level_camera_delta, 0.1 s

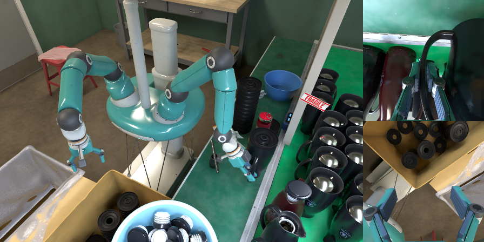R -368 770 576, -1 100 0, -92 -1 -40, 90. L 276 899 601, 56 77 -31, 48 1 88, 12. Camera 1011, -1 69 72, 100 2 0

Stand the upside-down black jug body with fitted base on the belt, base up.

R500500500 L532500482500516498488
